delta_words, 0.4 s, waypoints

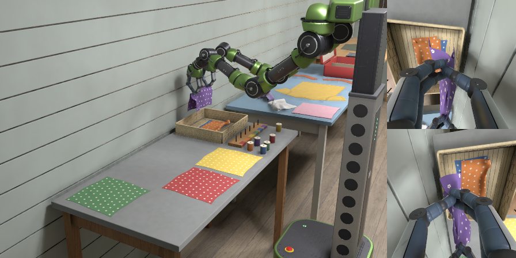R 75 650 2512, -12 99 7, 85 13 -50, 0, tips 0 -1 140, 12 4 145, -12 10 143. L -11 650 2367, -12 99 7, -85 -14 51, 0, tips 0 -8 139, 12 -17 145, -12 -13 144. Base. Camera 897, 0 35 94, 100 1 0

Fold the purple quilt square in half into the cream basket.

R right 1 away 1t500521486i500475486m500487494 L right 0 tipaway 0t500480484i500521492m500519492 B500501500
